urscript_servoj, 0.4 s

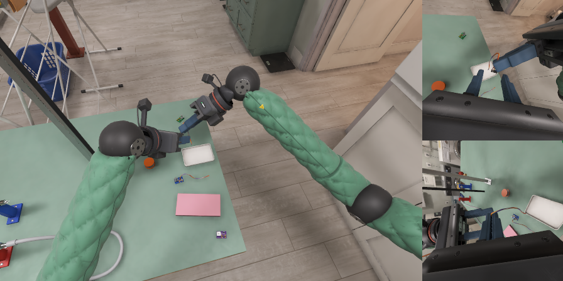R joints 50 -10 -42 80 -115 82 28, 758 381 194, -12 78 -62, 49 -50 -72, 2. L joints 20 57 -9 116 78 -72 7, 734 399 180, 48 -50 -72, -46 -84 27, 40. Torso joints 644. Camera 367 365 702, 55 -9 -83, -14 -99 2
servoj([0.8694, -0.1728, -0.7261, 1.4037, -2.0089, 1.4327, 0.4816]) # right
rq_move(251) # right
servoj([0.3478, 0.9984, -0.1618, 2.0266, 1.3605, -1.2504, 0.1233]) # left
rq_move(163) # left
set_torso([0.644])

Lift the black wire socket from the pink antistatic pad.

servoj([0.8708, -0.1675, -0.7237, 1.4117, -2.0051, 1.4377, 0.4853]) # right
rq_move(255) # right
servoj([0.3423, 1.0184, -0.1398, 2.0338, 1.3853, -1.2576, 0.1232]) # left
